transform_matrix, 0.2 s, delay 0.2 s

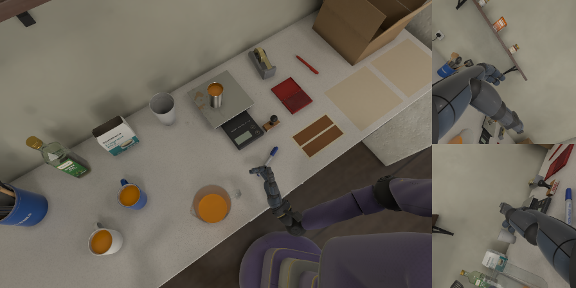R 379 -326 145, 94 2 35, 6 -99 -9, 0, tips 59 81 67, 26 79 102, 7 79 102. L 509 107 654, -24 -97 11, -96 25 9, 83, tips 17 11 104, 26 -92 107, 7 -92 107. Camera 452 -127 949, 8 -35 -93, -98 -19 -1
right matrix: -0.345 0.057 0.937 0.379 -0.107 -0.994 0.021 -0.326 0.933 -0.093 0.349 0.145; gripper: 0.000; thumb: 0.059 0.081 0.067; index: 0.026 0.079 0.102; middle: 0.007 0.079 0.102
left matrix: 0.118 -0.964 -0.237 0.509 0.079 0.247 -0.966 0.107 0.990 0.095 0.106 0.654; gripper: 0.083; thumb: 0.017 0.011 0.104; index: 0.026 -0.092 0.107; middle: 0.007 -0.092 0.107

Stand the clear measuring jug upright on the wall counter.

done
